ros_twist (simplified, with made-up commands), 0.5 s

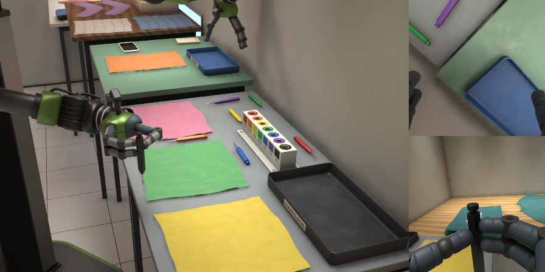R 526 -57 192, 87 -50 0, -50 -87 0, 6, tips 0 -13 129, 12 11 130, -12 11 130. L 253 741 176, 0 0 -100, -100 0 0, 126, tips 0 75 145, 12 -74 147, -12 -74 147. Base. Camera 1066 -668 634, -48 75 -46, 84 54 0

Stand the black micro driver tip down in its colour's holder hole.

right_twist: {linear: {x: -0.001, y: -0.001, z: 0.000}, angular: {x: 0.00, y: 0.00, z: 0.00}}
right_gripper: {position: 0.000}
right_thumb: {thumb_x: 0.000, thumb_y: 0.000, thumb_z: 0.000}
right_index: {index_x: 0.000, index_y: 0.000, index_z: 0.000}
right_middle: {middle_x: 0.000, middle_y: 0.000, middle_z: 0.000}
left_twist: {linear: {x: 0.000, y: -0.001, z: 0.001}, angular: {x: 0.00, y: 0.00, z: 0.00}}
left_gripper: {position: 0.126}
left_thumb: {thumb_x: 0.000, thumb_y: 0.000, thumb_z: 0.000}
left_index: {index_x: 0.000, index_y: 0.000, index_z: 0.000}
left_middle: {middle_x: 0.000, middle_y: 0.000, middle_z: 0.000}
cmd_vel: {linear: {x: 0.092, y: -0.052}, angular: {z: 0.295}}
